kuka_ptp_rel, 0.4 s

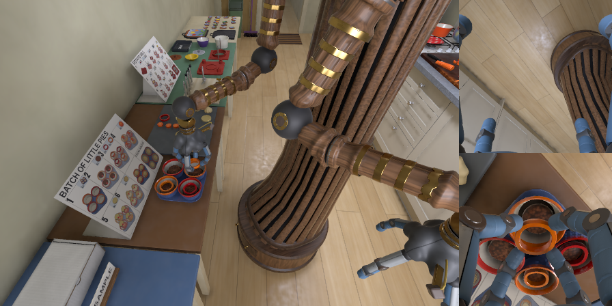R joints -4 0 -18 89 0 -90 -41, 508 -69 91, 0 0 -100, 45 89 0, 53, tips 0 -36 178, 36 0 179, 0 37 179, -37 0 178. L joints -23 26 128 120 -20 -103 53, 110 590 223, 0 0 -100, 97 -25 0, 195, tips 0 110 179, 110 0 179, 0 -110 179, -110 0 179. Torso joints 707. Base. Camera 580 623 841, -23 -66 -72, -94 34 -1

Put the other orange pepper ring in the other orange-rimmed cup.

R: PTP_REL {A1 -0.20, A2 0.36, A3 -0.23, A4 -0.34, A5 0.15, A6 -0.42, A7 0.30}
R: GRIP(38.5)
